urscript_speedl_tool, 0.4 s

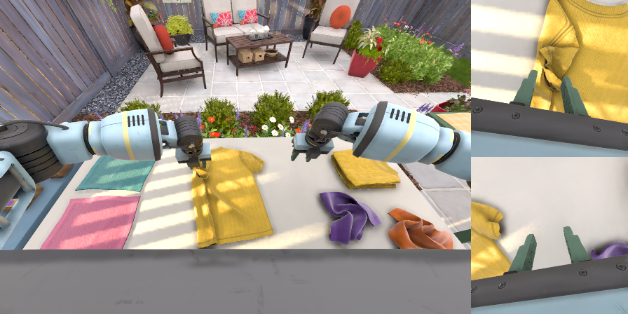R 244 470 370, 0 98 19, 100 1 -6, 45. L -148 510 364, -8 98 17, 98 5 17, 39. Base. Head 0 52. Camera 1364, 0 78 62, 100 0 0

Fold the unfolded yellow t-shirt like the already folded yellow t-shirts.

speedl(in_tool([0.022, -0.095, 0.048, 0.01, -0.01, -0.22]), a=5) # right
rq_move(151) # right
speedl(in_tool([-0.099, -0.105, -0.057, -0.16, -0.16, -0.05]), a=5) # left
rq_move(158) # left
set_base([0.000, 0.000, 0.000])
set_head([0.00, 0.00])
